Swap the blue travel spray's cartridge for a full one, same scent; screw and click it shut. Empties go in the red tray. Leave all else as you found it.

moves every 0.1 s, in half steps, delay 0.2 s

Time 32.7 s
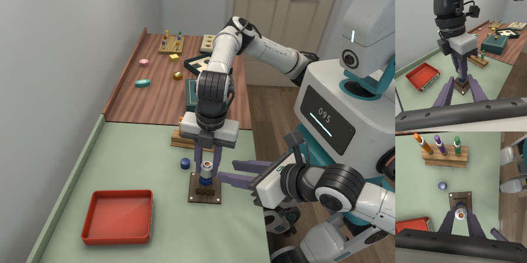C542 R511643375500600500599500483032e531579447 L523627363443557559572500569042e621585278

R500502500498390499500
R501502498498390499500
R503502499500390500500
R503502499500390500500
R503502499499390497500
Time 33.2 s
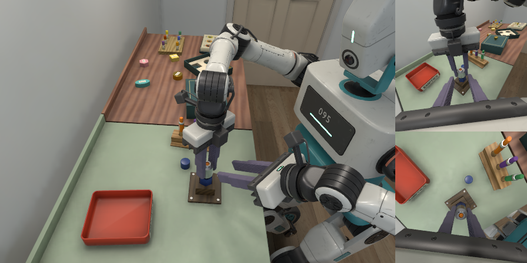C542 R511643375499600500557500582032e529585447 L523627363443557559572500569042e621585278

R503502499499390497500
R503502499499390497500e496510500
R503502499501390498500
R503502499501390498500
R504502502501388498500
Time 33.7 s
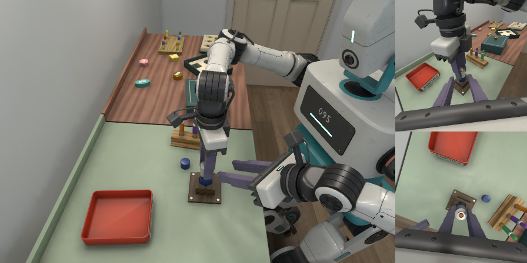C542 R511642375500600500468500595032e527588447 L523627363443557559572500569042e621585278

R502500501499396497500
R502494501500436500500
R502488501500478500500
R500484500
R500484500
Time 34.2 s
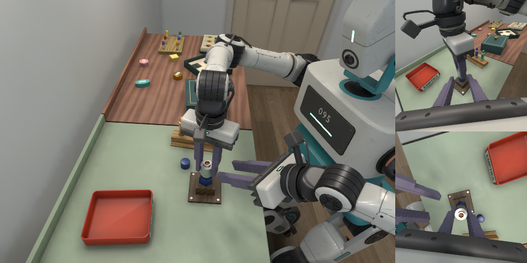C542 R512641375500600500409500542032e526591446 L523627363443557559572500569042e621585278

R500490500
R500496500
hold
hold
R500484500
R500466504
